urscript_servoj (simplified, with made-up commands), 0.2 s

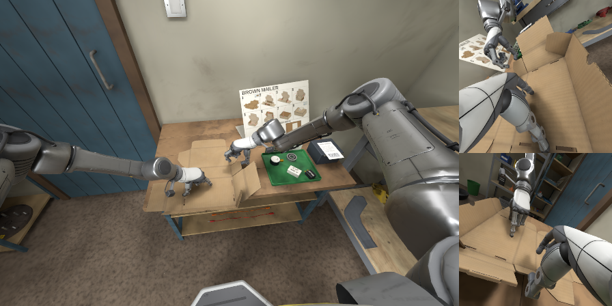R joints 81 47 -126 78 21 32 62, 648 -130 61, -8 23 -97, 25 95 20, 29, tips 14 19 122, 17 80 123, 7 47 80, -11 43 71. L joints 77 44 -117 89 -47 5 128, 562 54 13, 2 -3 -100, -35 94 -3, 74, tips 9 12 130, 16 -109 135, 7 -47 80, -11 -44 72. Torso joints 672. Base. Head -9 46. Camera 131 -15 672, 69 -11 -72, -16 -99 0
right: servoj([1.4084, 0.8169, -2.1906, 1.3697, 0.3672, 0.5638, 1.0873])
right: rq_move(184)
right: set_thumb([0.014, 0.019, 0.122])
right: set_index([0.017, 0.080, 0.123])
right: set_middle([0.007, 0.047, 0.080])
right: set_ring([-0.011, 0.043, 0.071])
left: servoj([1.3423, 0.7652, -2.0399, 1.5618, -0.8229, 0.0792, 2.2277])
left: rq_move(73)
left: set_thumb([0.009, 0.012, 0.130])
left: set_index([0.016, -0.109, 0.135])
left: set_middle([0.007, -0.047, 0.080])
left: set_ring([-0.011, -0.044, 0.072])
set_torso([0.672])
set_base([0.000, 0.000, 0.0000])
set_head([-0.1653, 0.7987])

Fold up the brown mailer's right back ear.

right: servoj([1.4254, 0.7935, -2.1801, 1.3794, 0.3727, 0.5446, 1.1092])
right: rq_move(210)
right: set_thumb([0.016, 0.029, 0.121])
left: servoj([1.3424, 0.7436, -2.0609, 1.5362, -0.8195, 0.0976, 2.2306])
left: rq_move(111)
left: set_thumb([0.009, 0.012, 0.131])
left: set_index([0.019, -0.095, 0.138])
set_torso([0.670])
